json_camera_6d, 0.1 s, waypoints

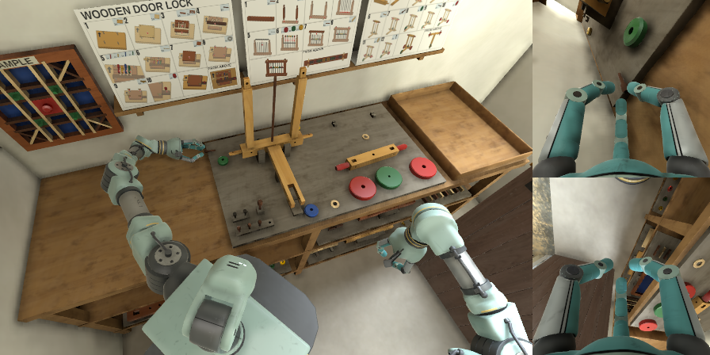R 379 237 805, -1 56 83, -13 -82 55, 28, tips 0 -22 147, 19 11 146, -19 11 146. L -296 -124 1207, 86 1 51, 7 99 -13, 22, tips 0 19 146, 17 -9 147, -17 -10 146. Base. Camera 1780, 2 -56 -83
{"right": {"position": [0.379, 0.237, 0.805], "rotation": [-0.992, 0.100, -0.075, -0.125, -0.824, 0.552], "gripper": 0.028, "thumb": [0.000, -0.022, 0.147], "index": [0.019, 0.011, 0.146], "middle": [-0.019, 0.011, 0.146]}, "left": {"position": [-0.296, -0.124, 1.207], "rotation": [0.509, -0.152, -0.847, 0.071, 0.988, -0.134], "gripper": 0.022, "thumb": [0.000, 0.019, 0.146], "index": [0.017, -0.009, 0.147], "middle": [-0.017, -0.010, 0.146]}, "base": [0.000, 0.000, 0.000]}

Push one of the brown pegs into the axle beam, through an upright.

{"right": {"position": [0.380, 0.237, 0.804], "rotation": [-0.992, 0.100, -0.076, -0.125, -0.824, 0.552], "gripper": 0.028, "thumb": [0.000, -0.022, 0.146], "index": [0.019, 0.011, 0.146], "middle": [-0.019, 0.011, 0.146]}, "left": {"position": [-0.297, -0.118, 1.216], "rotation": [0.433, -0.138, -0.891, 0.104, 0.989, -0.103], "gripper": 0.022, "thumb": [0.000, 0.019, 0.146], "index": [0.016, -0.009, 0.146], "middle": [-0.016, -0.009, 0.146]}, "base": [0.000, 0.000, 0.000]}
